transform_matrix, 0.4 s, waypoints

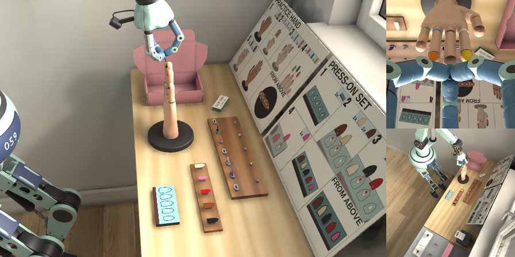R 450 108 260, 20 5 -98, 27 96 10, 3, tips 0 -10 133, 8 4 133, -8 4 133. Camera 586 -786 747, -5 78 -62, 100 8 2
matrix: -0.941 0.271 0.202 0.450 0.286 0.957 0.048 0.108 -0.180 0.103 -0.978 0.260; gripper: 0.003; thumb: 0.000 -0.010 0.133; index: 0.008 0.004 0.133; middle: -0.008 0.004 0.133

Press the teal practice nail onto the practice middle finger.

matrix: -0.942 0.272 0.195 0.450 0.286 0.957 0.046 0.108 -0.174 0.099 -0.980 0.249; gripper: 0.001; thumb: 0.000 -0.008 0.132; index: 0.006 0.004 0.132; middle: -0.007 0.004 0.132
